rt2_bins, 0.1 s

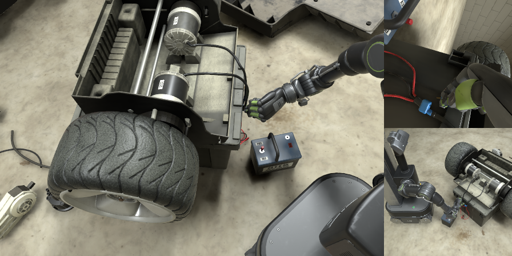R 514 -109 255, 81 41 -42, -41 91 9, 0, tips 14 41 114, 21 50 109, 6 50 64, -12 47 58, -26 45 53. Camera 172 295 1119, 42 -23 -88, -63 -77 -10

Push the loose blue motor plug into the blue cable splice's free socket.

0 128 129 128 127 129 133 255 128 128 128 128 128 128 128 128 128 128 128 128 128 128 128
